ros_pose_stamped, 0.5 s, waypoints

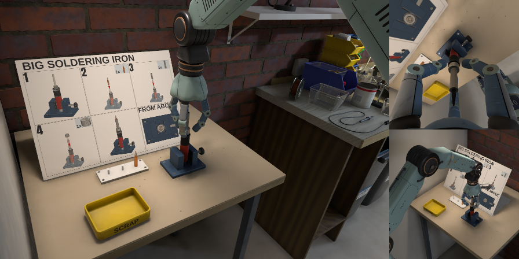R 551 60 129, 0 0 -100, -92 -39 0, 35, tips 0 -25 146, 22 13 147, -22 13 147. Base. Camera -31 351 491, 76 -42 -49, -43 -90 9
pose: {position: {x: 0.5506, y: 0.0602, z: 0.1286}, orientation: {x: 0.832, y: -0.554, z: -0.002, w: 0.000}}
gripper: {position: 0.0352}
thumb: {thumb_x: 0.0000, thumb_y: -0.0253, thumb_z: 0.1465}
index: {index_x: 0.0221, index_y: 0.0131, index_z: 0.1468}
middle: {middle_x: -0.0223, middle_y: 0.0131, middle_z: 0.1469}
base: {forward: 0.0000, left: 0.0000, turn_left: 0.000}

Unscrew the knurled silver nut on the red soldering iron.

pose: {position: {x: 0.5508, y: 0.0596, z: 0.1244}, orientation: {x: 0.850, y: -0.527, z: -0.002, w: 0.000}}
gripper: {position: 0.0043}
thumb: {thumb_x: 0.0000, thumb_y: -0.0150, thumb_z: 0.1465}
index: {index_x: 0.0126, index_y: 0.0074, index_z: 0.1469}
middle: {middle_x: -0.0125, middle_y: 0.0073, middle_z: 0.1470}
base: {forward: -0.0001, left: 0.0000, turn_left: 0.000}
